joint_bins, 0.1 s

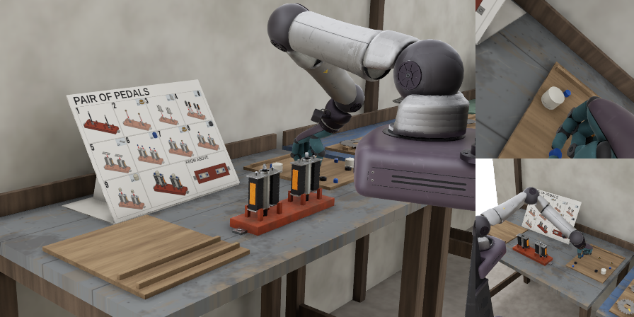R joints 27 79 -56 83 115 62 -105, 421 -470 827, 0 0 -100, 95 -31 0, 1, tips 18 34 106, 18 57 108, 6 43 69, -10 40 61, -21 40 55. Torso joints 735. Base. Camera -82 1117 1261, 40 -89 -24, -91 -41 1

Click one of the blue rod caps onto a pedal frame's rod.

119 120 125 145 128 131 123 0 128 128 128 128 128 128 128 128 127 128 128 127 128 128 127 128 128 128 128
